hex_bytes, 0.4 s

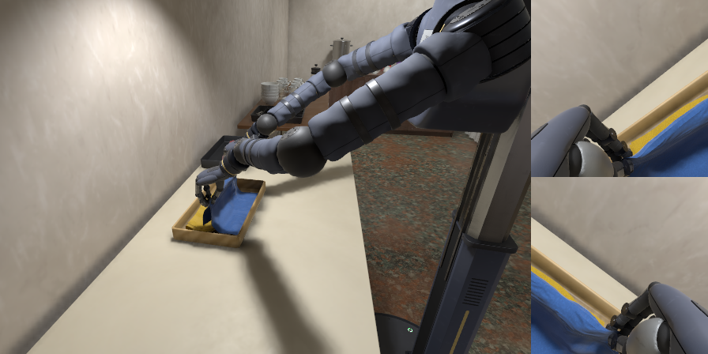R -128 496 1075, -14 99 3, -97 -14 19, 0, tips 15 42 124, 24 52 126, 4 52 125, -13 47 122, -28 49 110. L -178 495 849, -14 99 3, 97 14 -21, 0, tips 16 -37 125, 22 -50 125, 5 -50 126, -13 -47 122, -28 -49 109. Base. Camera 1409, 0 44 90, 100 1 0

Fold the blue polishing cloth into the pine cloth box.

7FE71685B77C7F37FFFFF8008008008008008008008008008008008008008008008018EA86088F803815FFF800800800800800800800800800800800800800800800800800800
